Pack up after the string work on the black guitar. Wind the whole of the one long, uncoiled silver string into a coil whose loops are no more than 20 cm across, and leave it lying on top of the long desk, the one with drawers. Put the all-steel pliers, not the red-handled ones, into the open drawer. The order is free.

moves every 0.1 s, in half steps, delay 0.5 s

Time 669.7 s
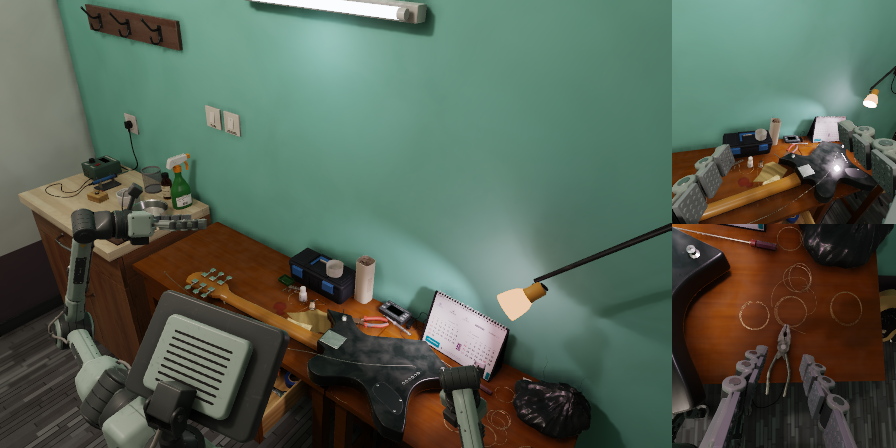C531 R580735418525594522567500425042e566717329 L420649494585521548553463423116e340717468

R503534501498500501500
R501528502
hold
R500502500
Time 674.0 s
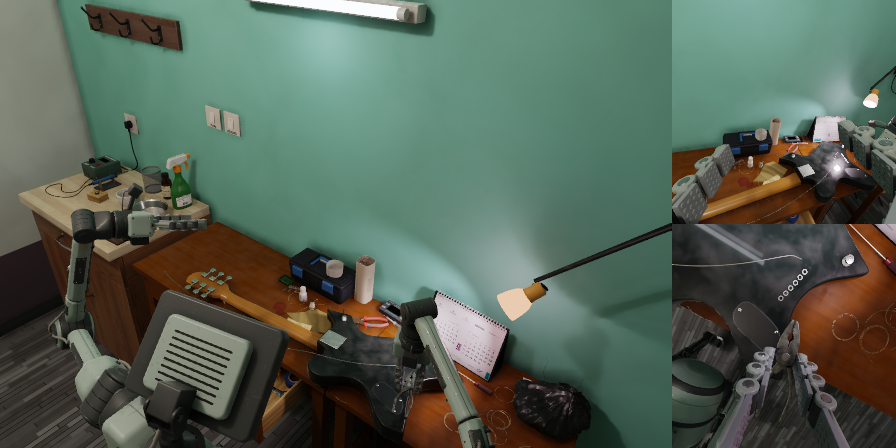C531 R543725443502600508597500474025e566689361 L420650494585521548553464423116e340717468

R399504554501460502500
R398506552503458501500
R398508552503458501500
R398508550500458500500
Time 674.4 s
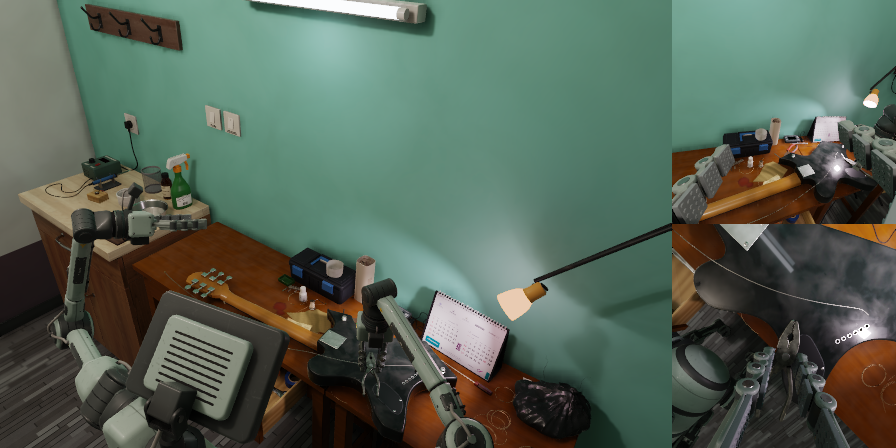C531 R522725457500600508600500505025e559688379 L420649494585521548553464423116e339717468

R398508550500458500500
R397510548503458501500
R401516544503460501500
R407524537503464501500
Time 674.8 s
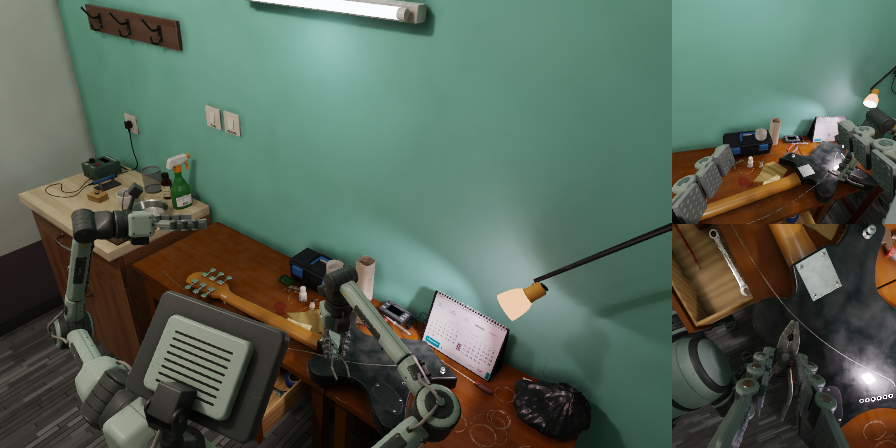C531 R499726469497600508593500536025e547688396 L420649494585521548553464423116e339717468

R417536524503472501500
R426548511502478499500
R435558501500484500500
R439566496501488502500
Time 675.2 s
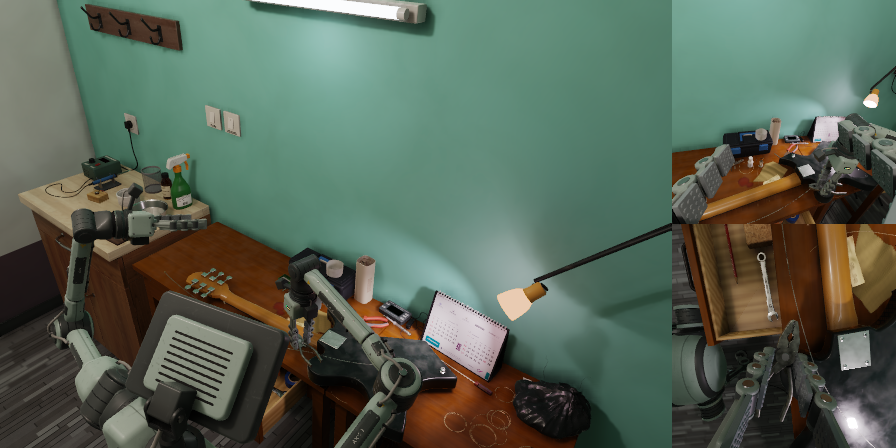C531 R477729479494600506577501563025e531688410 L420649494585521548553464423116e339716468

R446572491501490502500
R453576493500492500500
R464574494500494500500
R479574496
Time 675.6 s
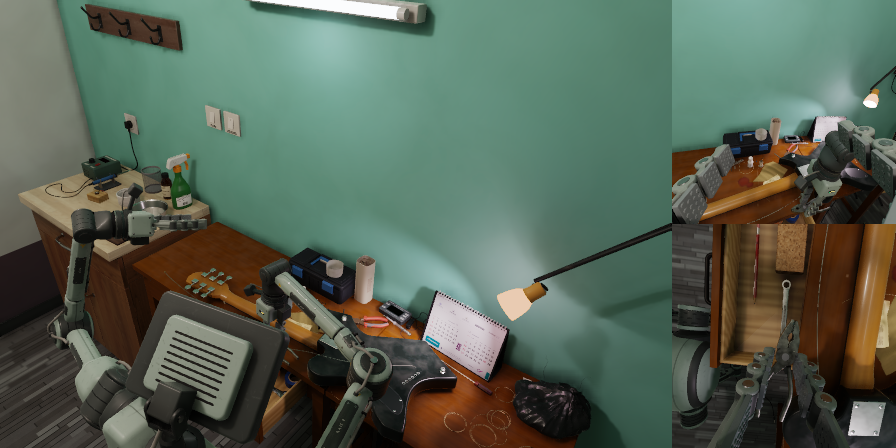C531 R460739482494600505565500576025e520692417 L420649494585521548553464423116e340717468

R488576499501498502500
R494576501
R498566501
R500554500
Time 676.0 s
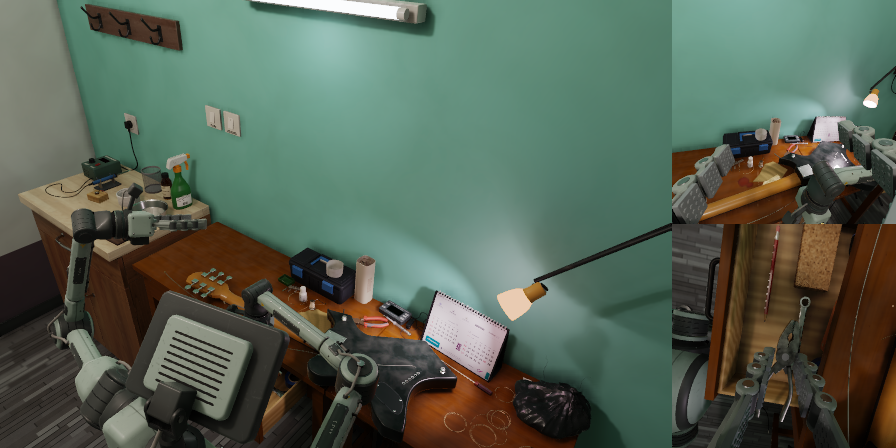C531 R449756481493600505560500580025e515701419 L420649494585521548553463423116e340717468

R500540500
R501532502
R502526499
R499522498
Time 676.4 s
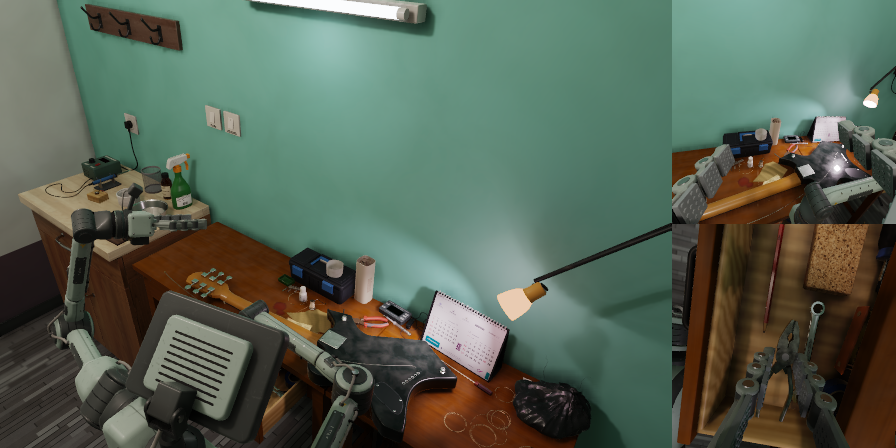C531 R447772481492600505559501581025e514709419 L420649494585521548553463423116e340717468

R500512500
hold
hold
R500500500499500498515
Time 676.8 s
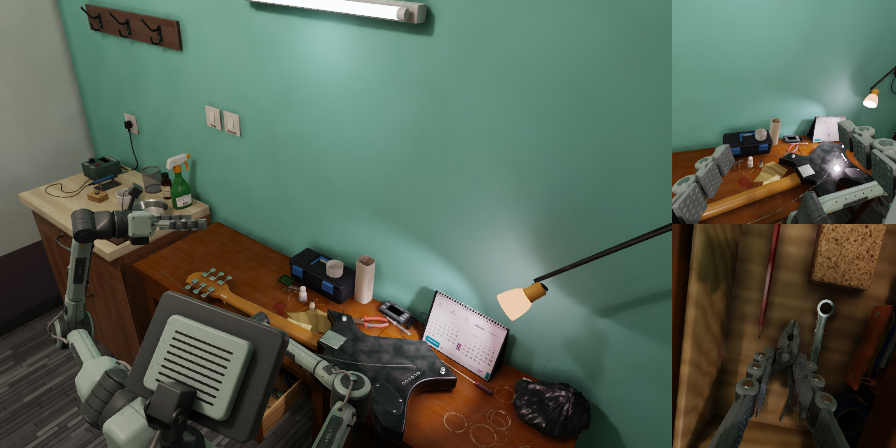C531 R448780481492600505559501581025e513713419 L420649494585521548553463423116e340717468

hold
hold
hold
hold
hold
